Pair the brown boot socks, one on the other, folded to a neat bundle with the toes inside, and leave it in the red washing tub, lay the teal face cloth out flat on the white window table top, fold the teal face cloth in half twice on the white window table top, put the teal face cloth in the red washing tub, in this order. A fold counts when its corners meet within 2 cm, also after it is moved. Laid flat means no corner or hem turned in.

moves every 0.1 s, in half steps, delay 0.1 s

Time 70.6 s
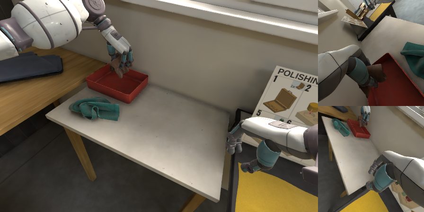C543 R559589304499600500476500597030t521533653i530583655m506583654e597506172 L463594419508598519409500541018t520486657i529449650m507444650e376553331

hold
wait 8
L503520500496498495500
L507544502491498489500
L509564505488500484500
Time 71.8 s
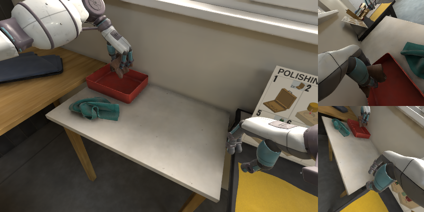C543 R559589304499600500476500597030t521533653i530583655m506583654e597506172 L463595419509598518409501541018t520486657i529449650m507444650e376553331

L512568509488500484500
L513574507487500483500
L514570505487500483500
L511558504490500487500
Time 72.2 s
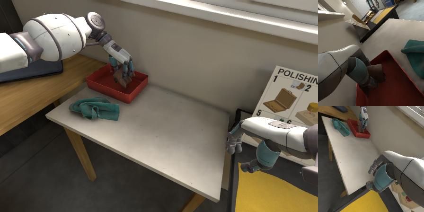C543 R559589304500600500476500597030t521533653i530583655m506583654e597506172 L466610420522597508410517540018t520485657i529449650m507444650e385555330

L507542502494500492500
L504520502496500495500
L500508500t502488500
hold
